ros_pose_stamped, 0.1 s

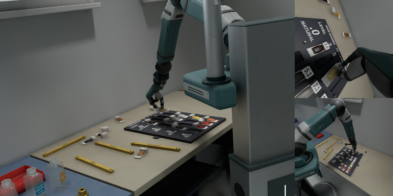R 612 119 67, 6 -35 -93, 73 66 -20, 6, tips 16 32 124, 15 61 126, 7 45 65. Base. Camera -978 708 582, 92 -31 -26, -34 -93 -11
pose: {position: {x: 0.6116, y: 0.1190, z: 0.0669}, orientation: {x: 0.385, y: 0.905, z: -0.154, w: 0.099}}
gripper: {position: 0.0060}
thumb: {thumb_x: 0.0159, thumb_y: 0.0318, thumb_z: 0.1244}
index: {index_x: 0.0154, index_y: 0.0609, index_z: 0.1256}
middle: {middle_x: 0.0069, middle_y: 0.0448, middle_z: 0.0651}
base: {forward: 0.0000, left: 0.0000, turn_left: 0.000}

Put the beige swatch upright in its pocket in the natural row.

pose: {position: {x: 0.6401, y: 0.0876, z: 0.0589}, orientation: {x: 0.411, y: 0.892, z: -0.162, w: 0.091}}
gripper: {position: 0.0000}
thumb: {thumb_x: 0.0165, thumb_y: 0.0387, thumb_z: 0.1226}
index: {index_x: 0.0163, index_y: 0.0535, index_z: 0.1236}
middle: {middle_x: 0.0068, middle_y: 0.0448, middle_z: 0.0649}
base: {forward: -0.0002, left: 0.0000, turn_left: 0.000}
